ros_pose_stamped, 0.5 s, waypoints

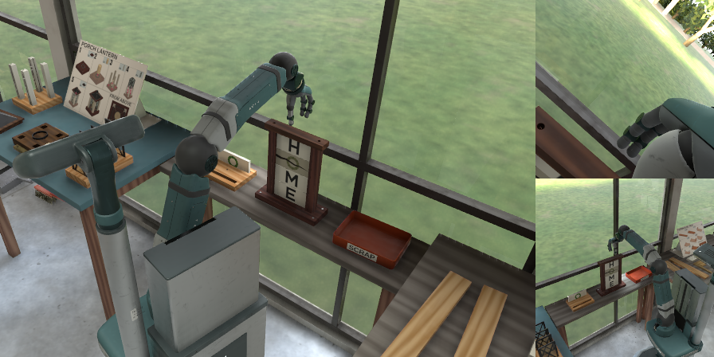R 192 -550 361, 1 0 -100, 20 -98 0, 51, tips 15 14 124, 21 80 126, 4 80 125. Base. Camera -747 423 1118, 59 -54 -59, -66 -75 3
pose: {position: {x: 0.1918, y: -0.5503, z: 0.3613}, orientation: {x: 0.995, y: 0.101, z: 0.003, w: 0.002}}
gripper: {position: 0.0509}
thumb: {thumb_x: 0.0153, thumb_y: 0.0140, thumb_z: 0.1245}
index: {index_x: 0.0210, index_y: 0.0798, index_z: 0.1256}
middle: {middle_x: 0.0042, middle_y: 0.0801, middle_z: 0.1252}
base: {forward: 0.0000, left: 0.0000, turn_left: 0.000}

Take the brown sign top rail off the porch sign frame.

pose: {position: {x: 0.2040, y: -0.5608, z: 0.2942}, orientation: {x: 0.995, y: 0.100, z: 0.006, w: -0.001}}
gripper: {position: 0.0508}
thumb: {thumb_x: 0.0152, thumb_y: 0.0139, thumb_z: 0.1245}
index: {index_x: 0.0211, index_y: 0.0797, index_z: 0.1257}
middle: {middle_x: 0.0041, middle_y: 0.0800, middle_z: 0.1254}
base: {forward: 0.0000, left: 0.0000, turn_left: -0.001}
